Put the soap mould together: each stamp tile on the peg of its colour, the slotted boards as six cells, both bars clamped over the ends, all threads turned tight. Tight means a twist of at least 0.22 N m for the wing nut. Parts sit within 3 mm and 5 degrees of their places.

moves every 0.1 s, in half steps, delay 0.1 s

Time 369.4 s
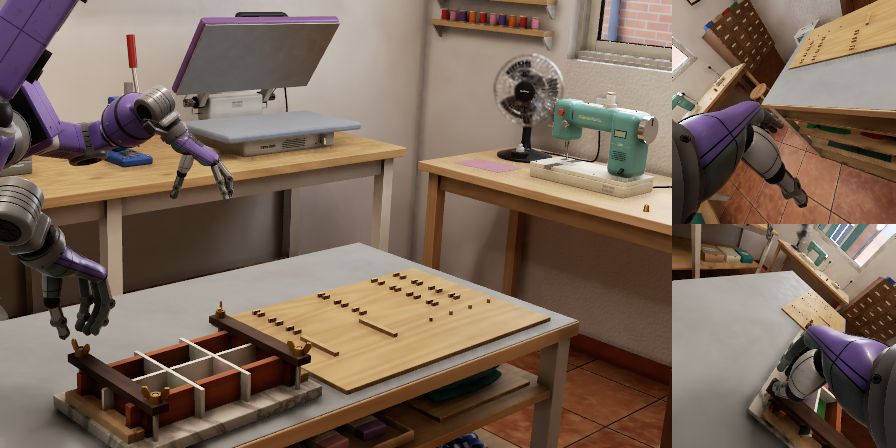C515 R409632574500600500559500581017t515531624i521563625m504563626r488563622e328596570 L428631772500600500400500500096t515512623i521394624m504394625r487393622e353614817

R500530500500502500500
R500526500e495508503
R500516500e498510501
hold
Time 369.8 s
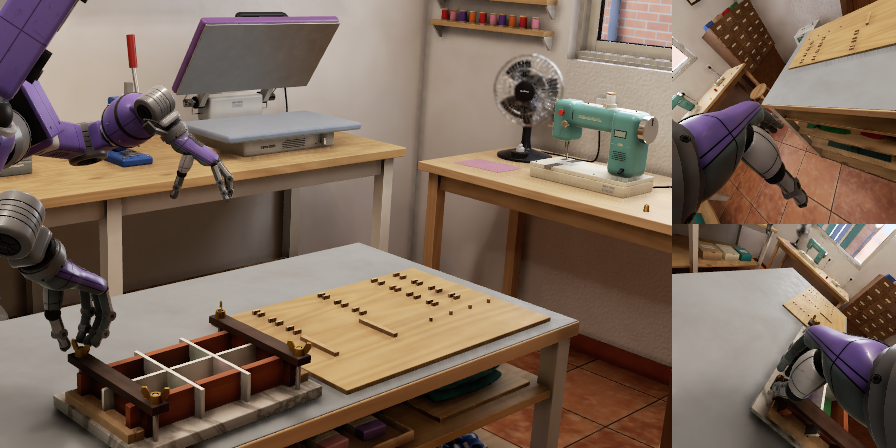C515 R409637574500600500560500580017t515531624i521563625m504563626r488563622e327597570 L428631772500600500400500500096t515512623i521394624m504394625r487393622e353614817

hold
hold
R500500500502504501500t500504500i500495500m500494500r500495500
R500500500502512501500
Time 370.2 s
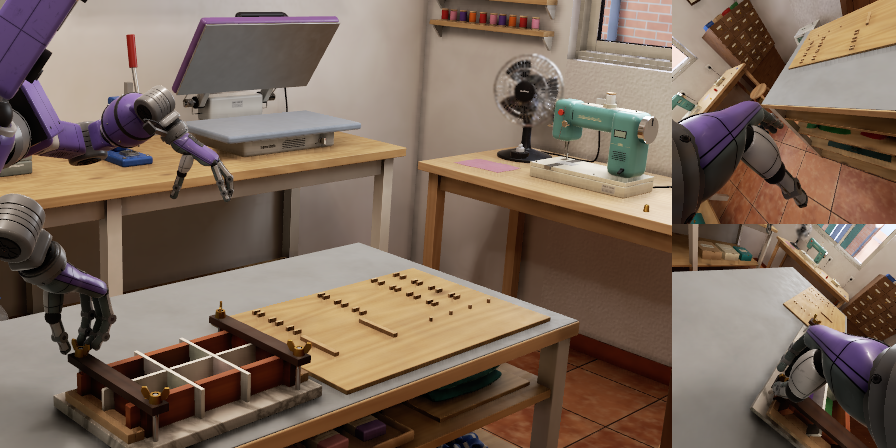C515 R409637574500600500560500580017t515531624i521562625m504562626r488563622e327598570 L428631772500600500400500500096t515512623i521394624m504394625r487393622e353614817

R501500502501526498500i500495500r500495500
R503500503500540500500t500504500i500497500m500499499
R503500503500548500500t500501500m500498499r500495500
R503500503500548500500t501506498i500497498m500496498r500495500
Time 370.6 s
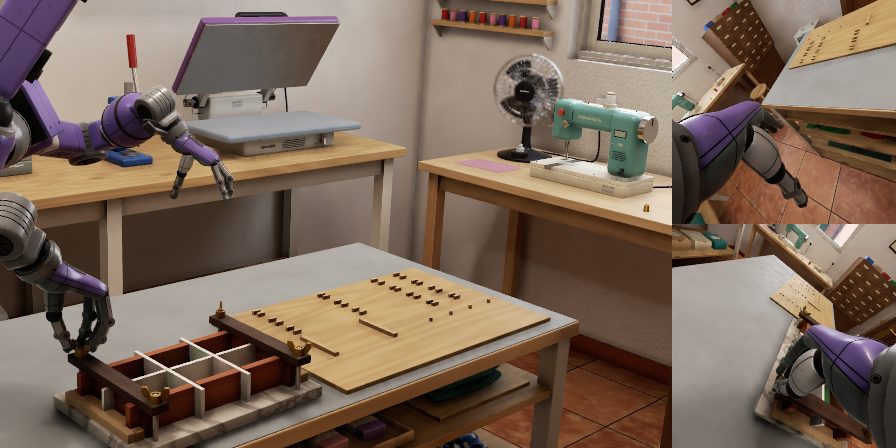C515 R410637575500600500576500565009t515534624i521557626m504559626r488558622e323599570 L428631772500600500400500500096t515512623i521394624m504394625r487393622e353614817

R506502502500548500500t501509497i500496498m500495498r500497499
R506502502500548500500t502511496r500495498
R504502501500546500500t503513496i500497499m500495498r500495498
R504500499501544498500t503515495i500496499e482506505
